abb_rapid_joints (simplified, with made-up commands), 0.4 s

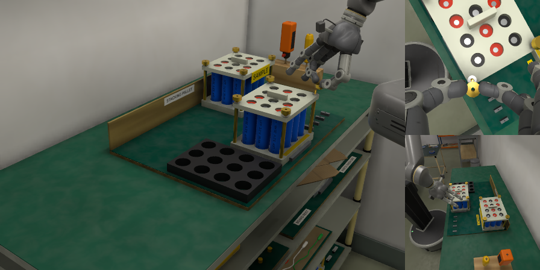R joints -29 39 -55 127 49 72 -87, 479 -24 177, 8 40 -91, 99 -12 4, 15, tips 0 -19 157, 30 96 176, 0 19 160, -30 95 176. Torso joints 837. Base. Camera -393 843 623, 77 -45 -45, -50 -87 2
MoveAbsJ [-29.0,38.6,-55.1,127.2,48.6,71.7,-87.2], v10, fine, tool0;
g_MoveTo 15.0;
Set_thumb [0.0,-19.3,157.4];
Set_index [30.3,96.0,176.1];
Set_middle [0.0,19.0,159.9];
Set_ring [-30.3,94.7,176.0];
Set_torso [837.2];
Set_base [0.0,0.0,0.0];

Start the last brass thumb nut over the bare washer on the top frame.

MoveAbsJ [-29.2,39.9,-53.6,127.5,51.3,70.5,-87.4], v40, fine, tool0;
g_MoveTo 0.1;
Set_thumb [0.0,-12.0,153.5];
Set_index [30.3,95.6,176.3];
Set_middle [0.0,7.4,154.2];
Set_ring [-30.3,94.5,176.1];
Set_base [0.1,0.0,0.0];
